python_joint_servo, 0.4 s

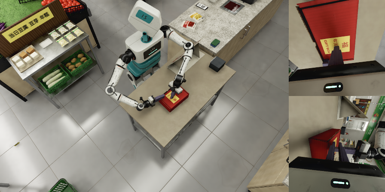R joints 44 64 -70 93 -23 51 -16, 443 -141 101, 12 96 -25, 2 24 97, 14. L joints 96 3 -108 70 109 -63 152, 502 -81 89, 0 -24 -97, 100 0 0, 0. Torso joints 360. Base. Camera 1052 -724 1664, -41 25 -88, 64 77 -8
right.servo_j([0.770, 1.110, -1.227, 1.620, -0.401, 0.894, -0.273])
right.gripper.move(0.014)
left.servo_j([1.677, 0.046, -1.892, 1.220, 1.901, -1.093, 2.658])
left.gripper.move(0.000)
torso.move(0.360)
base.move(0.000, 0.000, 0.000)

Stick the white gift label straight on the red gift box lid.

right.servo_j([0.773, 1.121, -1.221, 1.608, -0.394, 0.920, -0.274])
left.servo_j([1.672, 0.042, -1.891, 1.207, 1.901, -1.096, 2.649])
